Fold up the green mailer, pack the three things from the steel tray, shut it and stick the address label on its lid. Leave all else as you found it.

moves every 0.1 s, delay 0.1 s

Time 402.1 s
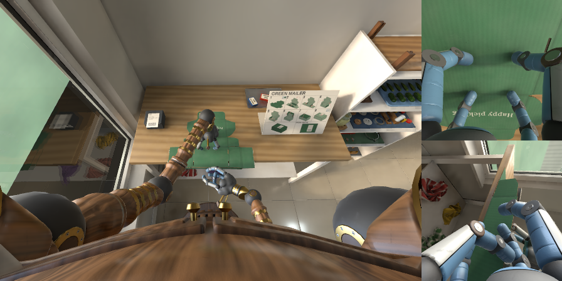C562 R494735317421533551518433572000t500534622i530500679m500530679r472495678e567660193 L495741376500600501430501429100t500561678i558500678m501441678r441500678e445667285 E499562

R516458497493500499500m500499500r498503500 Li508501502r497499502
R522463502490501499500
R525470506487501499500 Lt500499501i509502503
R527476508484500498500t500500499 Lm498498501
R528480509484501498500
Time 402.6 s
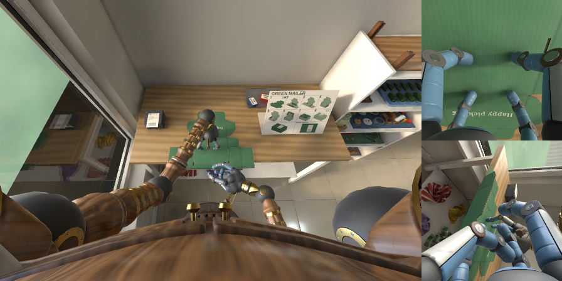C562 R504715316422541547519444581000t500535621i530500679m500530679r470500678e572654186 L495741376500600501430500429100t500560679i558500678m501441679r441500679e445667285 E499562

R528481510484501498500t500500501 Li510502502
R527481510484501498500t500500501 Lr496500501
R527481510484501498500 Li511502502
R527481510484500498500 Lt500498499m497497501
R527481510483500498500 Li512502502
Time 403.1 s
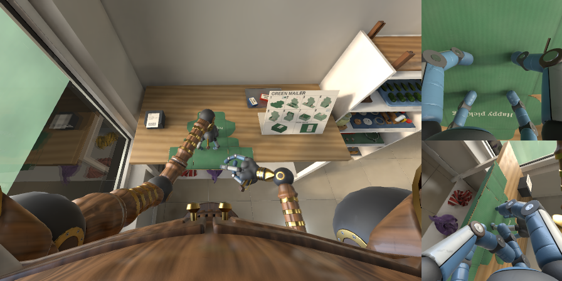C562 R520704320424556533520471594000t500535622i530500679m500529679r470500678e575659193 L495741376500600500430500429100t500560679i558500679m501441679r441500679e445667285 E499562

R528482510483500497500 Lr495500501
R521486508487500498500 Li512502502
R509493504494500499500 Li513502502r495499502
Lt500500501r494498502
Lt500500501i513501502
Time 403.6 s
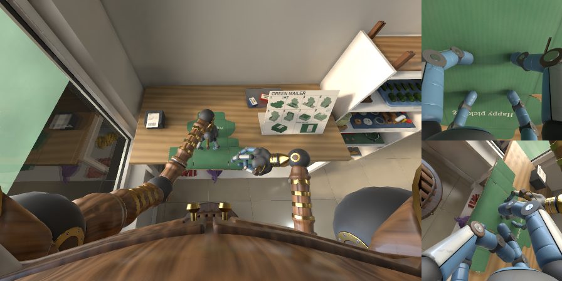C562 R533697323426564520520493598000t500534622i530500679m500529679r470500678e574665207 L495741376501600501430501429098t500559679i558501679m500441679r442501679e445667284 E499562

Lm498497501
Lt500501500
Ri494500500m500506499r506500500 Li512501502r493498502
Lt500502500r493498501
Ri494500500m500506499r506500500 Lr492498501
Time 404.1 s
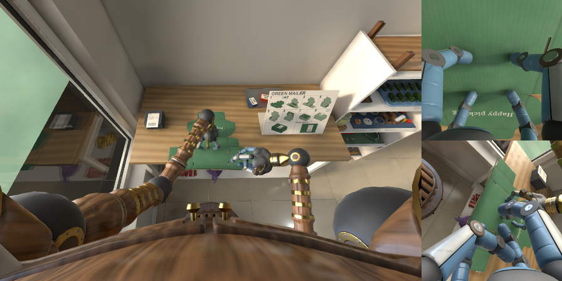C562 R533697323426565519520493598000t500535622i527500679m500531679r473500679e574665207 L495741376501600501430501429099t500558679i560501679m499440679r442501679e445667284 E499562

Ri494500500m500507500r506500500 Lt500502500m499497500
Ri494500500m500508501r506500500 Li511500502
Ri494500500m500509501r506500500
Ri494500500m500509501r506500500 Lt500503500r492497501
Rt500500499i494500500m500509501r506500500 Lt500503501r492497502
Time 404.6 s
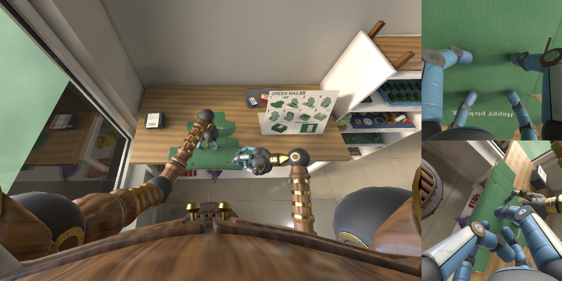C562 R533697323426565519520493598000t500534622i519500680m500543679r481500679e574665207 L495741376501600500430501429100t500559678i560501679m499440679r441500678e445667284 E499562

Ri494500499m500509500r506500499
Ri494500499m500509500r506500499 Lr491497502
Ri495500499m500509500r506500499 Li511500502m500498500
Rt500500501m500510500r504500500 Li511499502
Rm500510500r502500500
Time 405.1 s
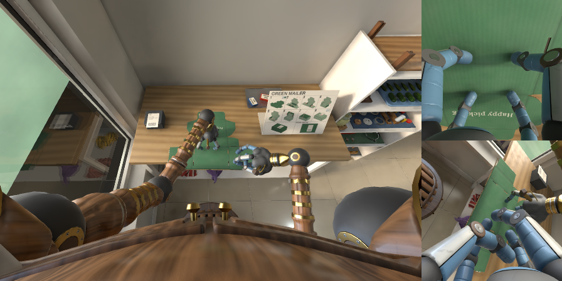C562 R533697323426564519520493598002t500535621i511500679m500556679r489500678e574665207 L495741376500600500430500429101t500560679i560500679m499439679r440500678e445667285 E499562

R499500502499501500500m500510500 L499508496m500499501
R501500511495506502500m500509499 L499491494m501499501
R504501520490510503500 L498471490r492499502
R505501524488512503500t500500499 L493464479502501500500t500499500i497500500m501502500r502501500
R505500524488513504500t500500498m500502500 L489472464503501499500i491500499r506502499
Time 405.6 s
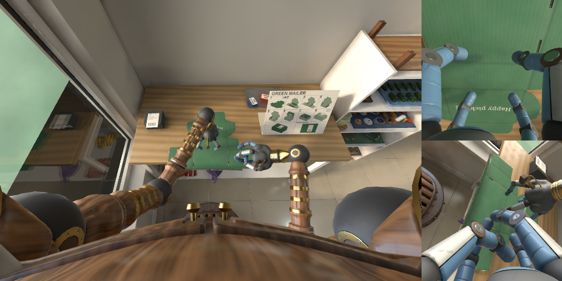C562 R534697329426564520530505595014t500534622i510500679m500568679r491500679e572667211 L494733372500600501429501429104t500562679i570500681m500438679r433498680e445668281 E499562

R505500522488513504500 L487480455504501498500i490500498r507502498
R505501523488513503500t500499500 L486483453504501499500r505501499
R505502524488513503500t500500501 L486484453503501499500
R506501525488513503500t500500502 L487486454503501499500
R506501526489513503500 L489489453
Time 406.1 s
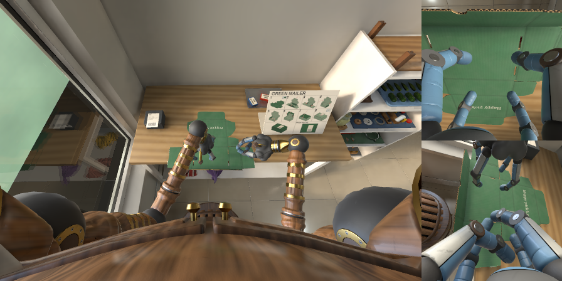C562 R538698343426563524551529581016t500534621i510500679m500570679r491500679e567672225 L487722349504600508428509431101t500561679i560500679m500440679r440500679e440674254 E499562

R505501525489513503500 L492494452
R505501524488513503500 L496504454498500501500
R505501524488513503500 L498515459496500502500
R505501524488513503500 L500530478494500503500
R505501525488513503500 L500541496493500503500
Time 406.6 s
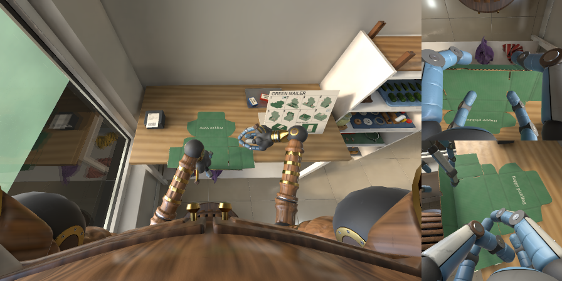C562 R542698358428563527565550557016t500534622i510500679m500570679r491500679e563674240 L484725326503600506428506431101t500561679i560500679m500440679r440500679e438673230 E499562

R506503527488513503500 L500534502495500502500
R506507528489512505500 L499521499
R507518528491508507500 L499515496
R509528529494504509500 L499514495501500500500
R508535529497500510500 L500513495507500500500
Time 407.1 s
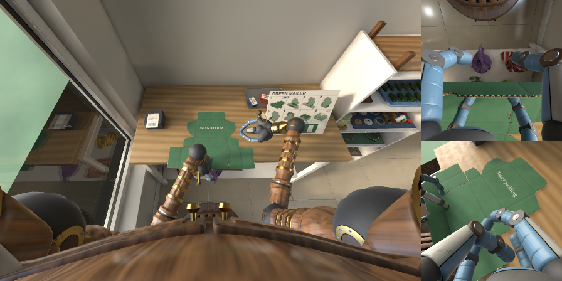C562 R546705373425560528566568531016t500534622i510500679m500570679r491500679e560673255 L484740325500600500428500431101t500561679i560500679m500440679r440500679e438673232 E499562

R507537526499497509500 L500513496513500500500
R504525516501498506500 L499513495516500500500e498493463
R501509505 L499513495518500500500
R492501499500498503500 L499513495519500500500
R482498498500495509500 L499513496519500500500r499500500
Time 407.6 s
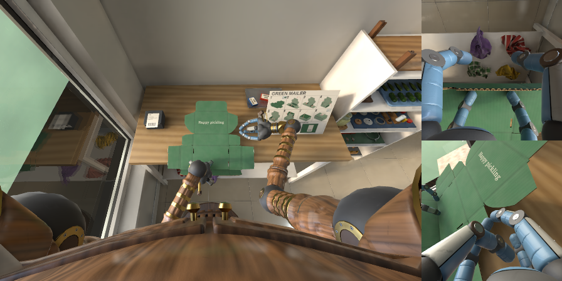C562 R548717383417550524555577533016t500534622i510500679m500570679r491500679e559670273 L484747324500596526428518433100t500560679i560500679m500441679r441500679e436670215 E499562

R477499499500494513500 L499510498513500500500
R476500500500494514500
R474499500500494514500 Lm500499499
R472498499500495512500
R469497498500495510500 Lr499500501
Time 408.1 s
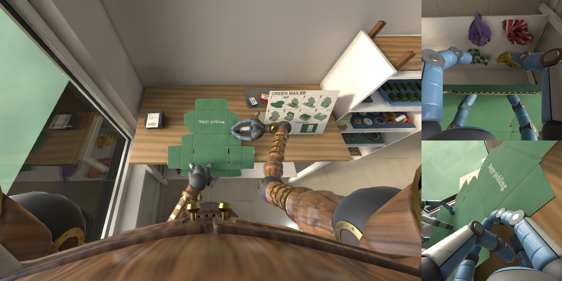C562 R534716383405527514530588538016t500534622i510500679m500570679r491500679e559668282 L484750324500591540428528437100t500560679i560500679m500441679r441500678e433667206 E499562

R467497497500496509500 L499499499501500499500m499500500
R475498499499498506500 L499489497504500499500
R490500502496499502500 L499476495507500500500m500501501
R499501503494500500500 L500477496512500500500
R500501503493500499500m501499500 L500486500516500500500
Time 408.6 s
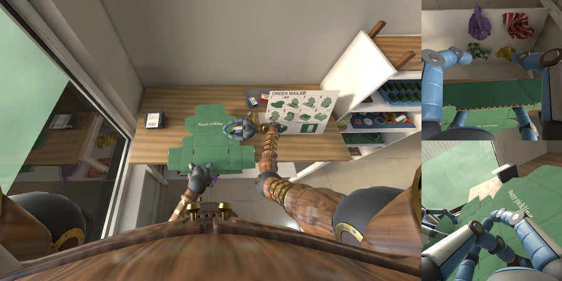C562 R523716383402516508518592535017t500534622i510500679m500570679r491500679e557666287 L484743324501588548428534440101t500560679i560500679m500440679r440500679e432665202 E499562

R500500502495500499500m501498500 L500490508517500500500
L500492519516501500500
Rm500497500 L500503528512501500500
L500517532506500500500
L499521526503500500500
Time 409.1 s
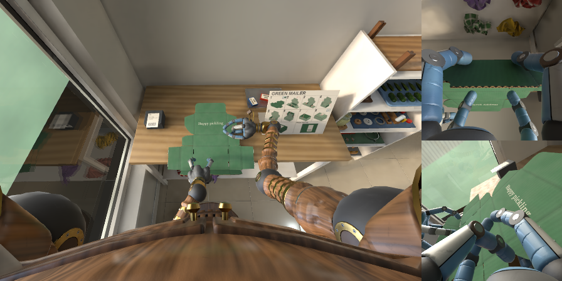C562 R523716385402517507519594530015t500534622i510500679m500569679r491500679e557665289 L484741335502573569428548451100t500561679i560500679m500441679r440500679e432663198 E499562

L499517513t500499499
R499500498502500500500m499500500 L499510503498500500500
R500501496504500500500m499501500 L499503499494500500500
R500503496506500500500 L499502499491500500500
R499504497506500500500 L499502500491500500500r501501499
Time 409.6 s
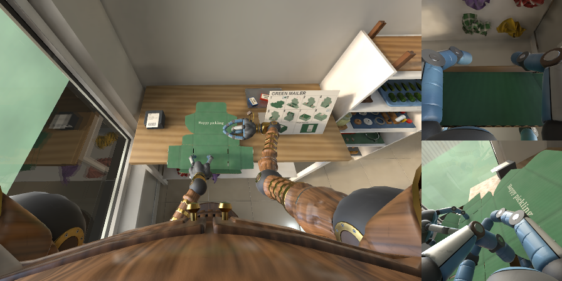C562 R523717384402517508519592534018t500534622i510500679m500571679r491500679e557666289 L484747340501575566428546449100t500559678i560500679m499439679r439499679e433666206 E499562

R499503497506500500500m500496500 L499502501490500500500
R500503496506500500500m500493500 L499503501490500500500m501501500r502501499
R499503495506500500500m500490499 L499504500490499500500r502501500
R499503495505500500500m500487499 L499505500489499500500
R500504495505500500500m500487499 L499506500489500501500m501501501r503502501
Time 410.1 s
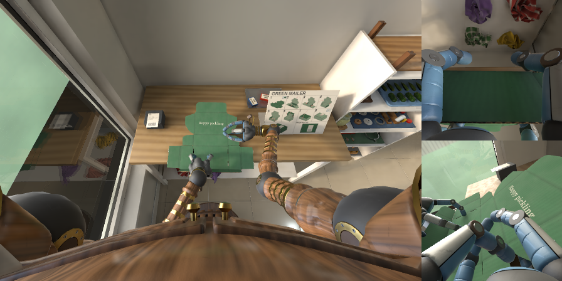C562 R523719382402516510519588544017t500534622i510500679m500571679r491500679e557666287 L484746340502584555428539443100t500559678i560500679m499440678r439499678e434668211 E499562

R500504494506500500500t500500501m499488499 L499508500489500501500r504502501
R499502495504500500500 L499509500491500500500m502501501
Rt500500499m497492499
Rt500500499m497495499 Lr504501501
Rm497498500 Lr505501501
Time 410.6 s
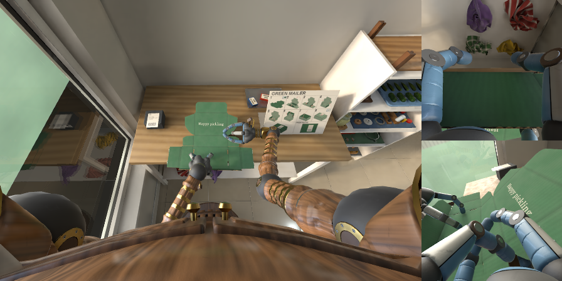C562 R523721381402515511519584550013t500535622i510500679m500567679r491500679e557667285 L484746341502588548428534440099t500559678i560500679m500440678r439500678e434670216 E499562

Rm498500500
R499497493505499500500m499502500 L499509498495500500500m502500502
R499495486513499500500t500500499m499502500
R498494482517498500500m500498500 Lr505501501
R499495480517497499500t500500501m500492500 Lr506501501
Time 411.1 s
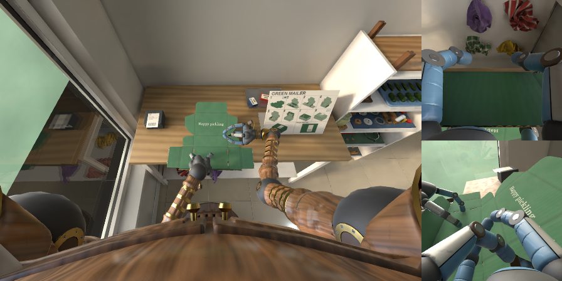C562 R523720377402515512519577561022t500534621i510500679m500576679r491500679e557669281 L484746340501588547428534440099t500559678i560500679m500440678r439500679e435670216 E499562

R500496480517497499500t500500501m500487500 L499509499r506502501
R500498481517497500500m500486499
R499499481517497500500m499486499
R499500480517497499500m498486499
R500501479517497498500m496488499 Lr506502500
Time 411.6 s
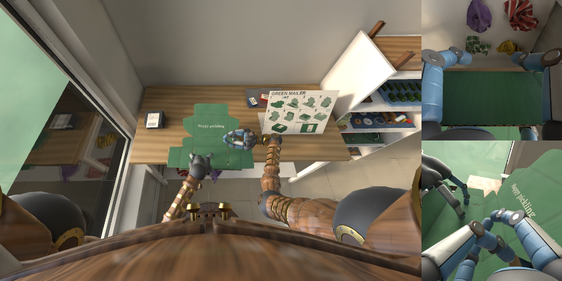C562 R523718368402514512517552584016t500535622i510500679m501570678r491500679e558672269 L484746341501588547428534440099t500559678i560500679m500441679r440500679e435670217 E499562

R500503479517496498500m495490500
R500504479517496497500m494495500
R500505479517496497500m493500500
R500507478516496497500m495505500
R501509478516496496500m497508500
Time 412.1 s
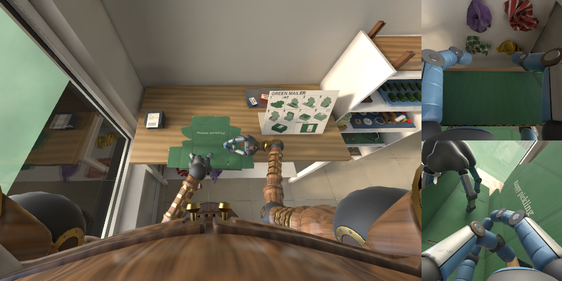C562 R523720357402516511514520597013t500534622i510500679m497567679r491500679e560673259 L484746341501588547428534440099t500559678i560500679m500441679r440500679e435670217 E499562

R502509477512495497500m500507500
R503509475507493498500m503501500 Lm501499502r506502500
R504510474505492498500m505492500
R504513476504492498500m504486500
R504515479504492498500
